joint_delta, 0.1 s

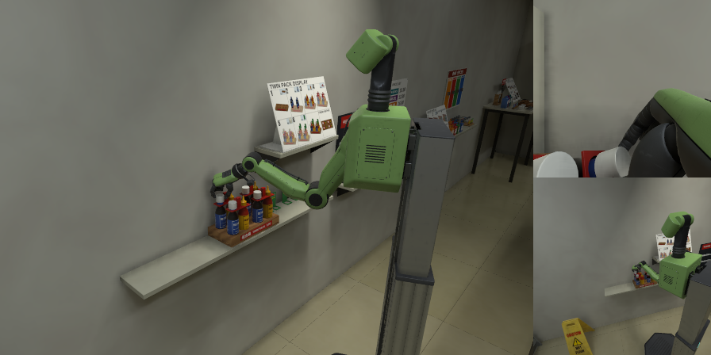R joints 23 2 95 -69 -29, 639 -193 185, 26 -32 -91, 92 37 13, 18, tips 15 24 124, 15 69 125, 7 44 66, -11 42 58. Torso joints 822. Base. Camera 81 1209 844, 23 -91 -36, -97 -25 2

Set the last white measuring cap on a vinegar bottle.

R495500494511500485t500506499i501494499m500500500r500500500 B500500500
